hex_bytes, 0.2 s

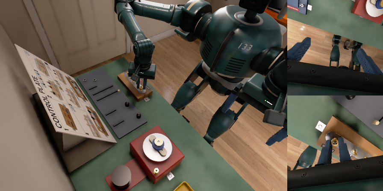R 18 624 557, 0 100 0, -99 0 12, 17. L 276 383 230, 0 100 0, -67 0 74, 110. Base. Camera 678, 4 78 63, 100 -5 0

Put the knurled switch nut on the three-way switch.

80280284C800800800FFF800800800800800800000800800800
